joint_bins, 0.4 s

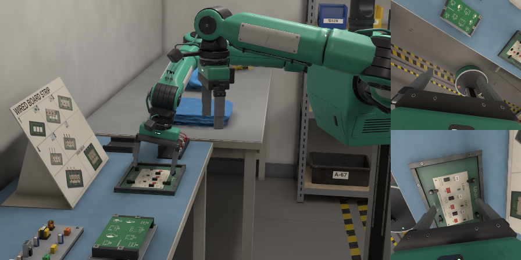R joints 94 14 -105 82 86 -75 -1, 658 -14 45, 15 -4 -99, 93 -33 16, 100. L joints 125 57 -110 94 -71 98 -146, 581 387 291, 0 0 -100, 0 -100 0, 110. Torso joints 555. Base. Camera 907 1763 653, -20 -94 -27, -98 20 1

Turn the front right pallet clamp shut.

125 138 126 140 122 131 131 232 128 128 128 128 128 128 128 255 128 128 128 128
